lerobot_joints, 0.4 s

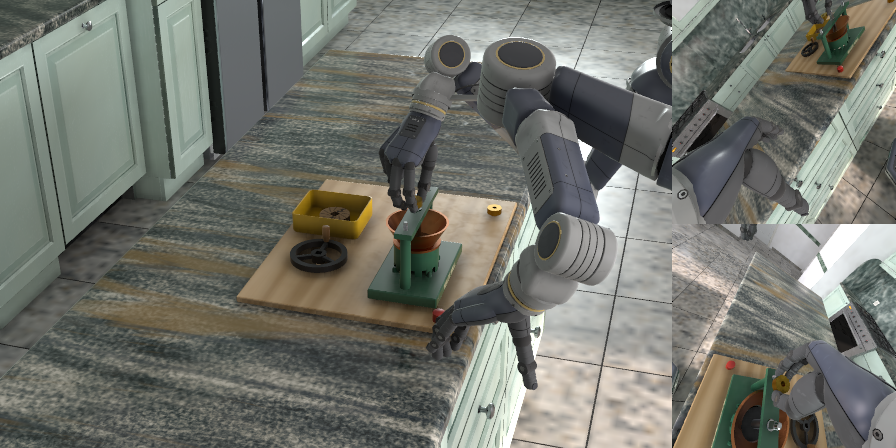R joints 9 37 2 94 36 -112 -50, 498 -170 1069, -1 0 -100, 50 86 -1, 19, tips 15 30 124, 24 63 125, 6 64 125, -11 42 56, -22 42 51. L joints -21 100 102 122 -66 -101 -135, 370 290 1084, 0 0 -100, -82 57 0, 96, tips 15 12 123, 21 -105 124, 4 -106 125, -13 -107 122, -28 -104 102. Torso joints 696. Base. Camera 384 1392 1865, 14 -87 -47, -99 -14 -3
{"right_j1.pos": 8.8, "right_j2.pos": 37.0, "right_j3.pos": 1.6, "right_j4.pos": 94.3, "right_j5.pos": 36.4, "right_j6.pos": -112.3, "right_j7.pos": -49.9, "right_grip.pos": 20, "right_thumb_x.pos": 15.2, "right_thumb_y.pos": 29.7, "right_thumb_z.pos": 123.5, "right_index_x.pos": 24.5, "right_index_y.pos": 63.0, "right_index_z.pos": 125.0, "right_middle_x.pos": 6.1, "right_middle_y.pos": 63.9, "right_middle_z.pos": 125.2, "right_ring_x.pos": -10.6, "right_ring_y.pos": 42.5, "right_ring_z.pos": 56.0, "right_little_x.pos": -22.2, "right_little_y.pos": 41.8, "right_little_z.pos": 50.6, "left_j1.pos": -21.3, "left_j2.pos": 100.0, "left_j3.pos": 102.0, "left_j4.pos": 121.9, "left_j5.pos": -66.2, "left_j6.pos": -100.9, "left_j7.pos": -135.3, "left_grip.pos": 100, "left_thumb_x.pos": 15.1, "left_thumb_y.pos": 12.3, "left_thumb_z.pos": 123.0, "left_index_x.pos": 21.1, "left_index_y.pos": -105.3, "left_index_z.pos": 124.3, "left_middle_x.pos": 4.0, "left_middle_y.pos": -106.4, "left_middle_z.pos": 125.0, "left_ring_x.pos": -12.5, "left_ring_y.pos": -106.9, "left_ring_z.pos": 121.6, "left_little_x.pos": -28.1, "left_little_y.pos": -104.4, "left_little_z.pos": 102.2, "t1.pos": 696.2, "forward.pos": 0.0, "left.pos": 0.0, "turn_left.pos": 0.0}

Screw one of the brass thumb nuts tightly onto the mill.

{"right_j1.pos": 6.4, "right_j2.pos": 38.0, "right_j3.pos": 0.3, "right_j4.pos": 90.1, "right_j5.pos": 36.6, "right_j6.pos": -109.1, "right_j7.pos": -51.7, "right_grip.pos": 4, "right_thumb_x.pos": 16.3, "right_thumb_y.pos": 47.0, "right_thumb_z.pos": 118.1, "right_index_x.pos": 22.6, "right_index_y.pos": 53.8, "right_index_z.pos": 121.9, "right_middle_x.pos": 6.0, "right_middle_y.pos": 55.1, "right_middle_z.pos": 121.9, "right_ring_x.pos": -10.8, "right_ring_y.pos": 42.7, "right_ring_z.pos": 55.8, "right_little_x.pos": -21.8, "right_little_y.pos": 41.8, "right_little_z.pos": 50.5, "left_j1.pos": -21.3, "left_j2.pos": 100.0, "left_j3.pos": 102.0, "left_j4.pos": 121.9, "left_j5.pos": -66.2, "left_j6.pos": -100.9, "left_j7.pos": -135.4, "left_grip.pos": 100, "left_thumb_x.pos": 15.1, "left_thumb_y.pos": 12.0, "left_thumb_z.pos": 123.1, "left_index_x.pos": 21.1, "left_index_y.pos": -105.7, "left_index_z.pos": 124.2, "left_middle_x.pos": 4.0, "left_middle_y.pos": -106.4, "left_middle_z.pos": 125.0, "left_ring_x.pos": -12.5, "left_ring_y.pos": -106.9, "left_ring_z.pos": 121.6, "left_little_x.pos": -28.1, "left_little_y.pos": -104.4, "left_little_z.pos": 102.2, "t1.pos": 696.2, "forward.pos": 0.0, "left.pos": 0.0, "turn_left.pos": 0.0}
